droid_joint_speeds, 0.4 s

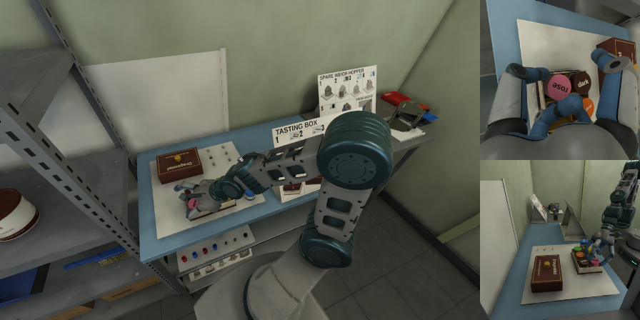R joints 80 -114 2 139 -2 1 87, 435 85 65, 48 39 -78, 62 -78 0, 58, tips 0 -39 157, 83 0 158, 0 38 157, 24 0 98. Torso joints 576. Base. Camera 27 125 672, 62 -33 -71, -47 -88 1

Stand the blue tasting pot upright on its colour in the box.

[0.04, 0.05, -0.19, -0.03, -0.04, 0.26, -0.04, 0.63, 0.000, 0.000, 0.000, 0.000, 0.000, 0.000, 0.000, 0.000, 0.000, 0.000, 0.000, 0.000, 0.000, 0.000, 0.000, 0.000]
